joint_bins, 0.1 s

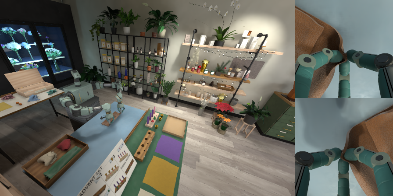R joints 95 20 -100 82 -118 96 91, 576 -88 64, 9 0 -100, -53 85 -4, 6, tips 0 -12 144, 8 4 143, -9 5 144. L joints 98 28 -105 88 -114 92 95, 568 144 65, 9 1 -100, 46 89 4, 6, tips 0 12 144, 9 -5 143, -9 -4 144. Torso joints 286. Base. Camera 1324 -837 1039, -31 80 -51, 91 40 6

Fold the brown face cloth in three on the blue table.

130 133 128 145 120 127 142 0 128 128 128 128 128 128 128 128 128 130 133 128 145 119 126 143 0 128 128 128 128 128 128 128 128 128 128 128 128 128
